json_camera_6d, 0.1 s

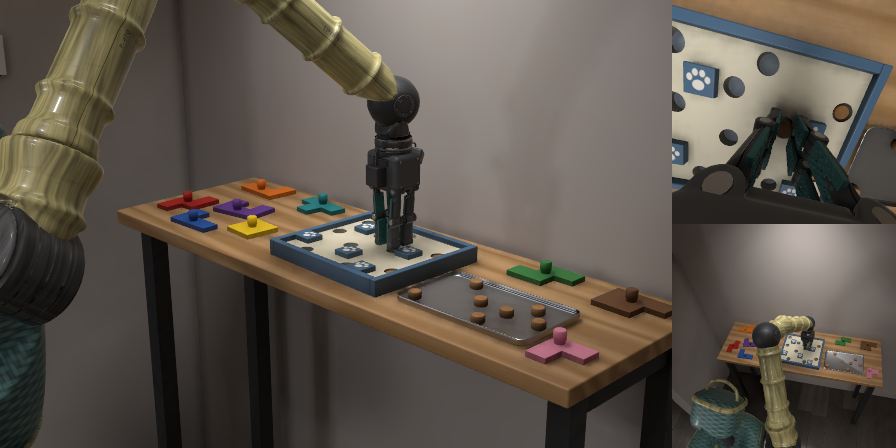R 100 18 1706, 2 95 31, 60 23 -76, 19. Base. Camera 597, -1 -95 -31
{"arm": {"position": [0.100, 0.018, 1.706], "rotation": [0.798, -0.203, 0.567, 0.602, 0.235, -0.763], "gripper": 0.019}, "base": [0.000, 0.000, 0.000]}

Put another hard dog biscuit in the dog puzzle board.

{"arm": {"position": [0.099, 0.019, 1.706], "rotation": [0.798, -0.204, 0.567, 0.602, 0.234, -0.763], "gripper": 0.032}, "base": [0.000, 0.000, 0.000]}
